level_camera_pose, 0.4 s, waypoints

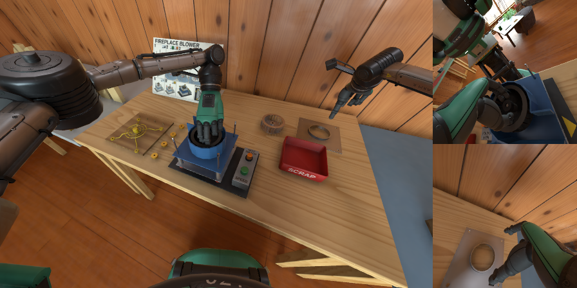R 470 344 475, 1 100 -1, 69 0 73, 96, tips 15 -12 123, 23 102 125, 6 107 125, -10 40 66, -21 39 60. L -36 340 339, 2 100 1, 8 -1 100, 33, tips 14 -23 124, 23 -70 125, 6 -71 125, -10 -40 66, -21 -39 59. Base. Head 4 41. Camera 480, -1 75 66, 100 1 0
R617586369501600499569500573096t500500500i500500500m500500500r500500500l500500500 L491585335502600501508499600033t500500500i500500500m500500500r500500500l500500500 B500500500 E500500

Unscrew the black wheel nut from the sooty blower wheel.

R617586369501600499568500573095i501503499r500501499l499501500 L491585335501600501512499599034t500499500m500499500l499500500
